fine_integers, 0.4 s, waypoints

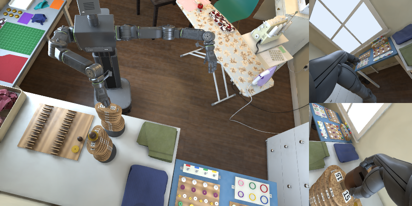R 620 68 523, 0 -1 -100, 97 23 0, 47, tips 13 8 104, 20 68 105, 6 69 105, -9 36 47, -18 36 42. L 400 756 490, 30 3 -95, -95 -9 -30, 81, tips 13 10 103, 18 -89 104, 3 -90 105, -11 -90 102, -24 -88 86. Base. Camera 1130 211 1569, -41 12 -90, 12 99 8
62040,6764,52262,19402,24611,-127,4743,1298,839,10446,2049,6765,10529,559,6917,10526,-877,3580,4662,-1838,3552,4235,39985,75642,49049,-21405,19573,-3047,8060,1265,1035,10330,1774,-8904,10425,333,-8954,10524,-1054,-9010,10210,-2367,-8788,8574,0,0,0

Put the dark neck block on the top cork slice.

62031,6707,48622,19448,24591,-121,3274,1382,2400,10311,1882,5946,10458,527,6076,10331,-896,3600,4637,-1807,3550,4233,39969,75640,49057,-21399,19569,-3037,8060,1265,1034,10330,1774,-8904,10425,333,-8954,10524,-1054,-9010,10210,-2367,-8788,8574,4,-1,4
